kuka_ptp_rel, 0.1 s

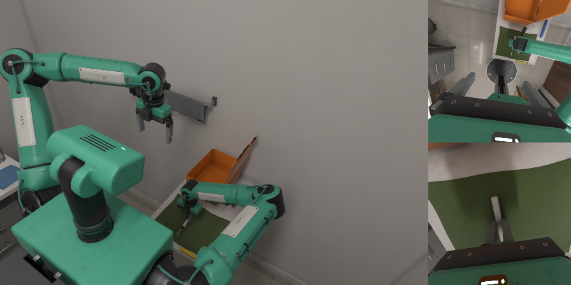R joints 90 13 -118 100 -95 62 -92, 498 8 17, 0 0 -100, 1 -100 0, 12. L joints 155 31 -115 107 -36 90 -116, 408 115 530, 0 0 -100, 0 -100 0, 110. Torso joints 649. Base. Camera -138 -368 1063, 72 33 -61, 49 -87 10

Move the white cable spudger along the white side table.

R: PTP_REL {A1 0.00, A2 0.02, A3 0.00, A4 0.01, A5 0.06, A6 0.04, A7 -0.03}
R: GRIP(24.2)
